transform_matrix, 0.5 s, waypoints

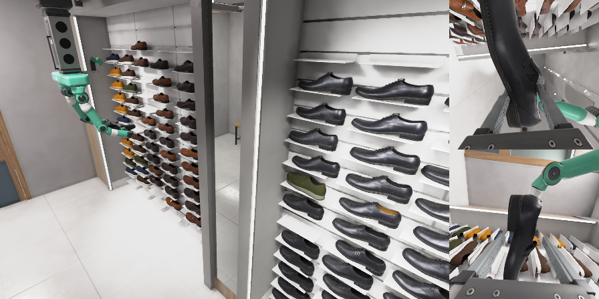R 312 -42 1227, 1 100 -1, -1 1 100, 80. L 312 16 1226, 1 -100 -1, 0 -1 100, 53. Base. Camera -611 -2554 2041, 64 66 -39, 72 -70 0
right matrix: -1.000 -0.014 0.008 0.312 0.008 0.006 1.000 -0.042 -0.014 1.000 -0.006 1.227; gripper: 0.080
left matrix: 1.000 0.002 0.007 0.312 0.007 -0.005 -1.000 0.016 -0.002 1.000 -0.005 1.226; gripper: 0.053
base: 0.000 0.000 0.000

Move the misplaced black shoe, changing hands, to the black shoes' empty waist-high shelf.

right matrix: -0.830 -0.502 0.243 0.327 0.131 0.248 0.960 -0.101 -0.542 0.829 -0.140 1.232
left matrix: 0.808 -0.053 0.587 0.347 0.589 0.039 -0.807 0.090 0.020 0.998 0.063 1.203; gripper: 0.042
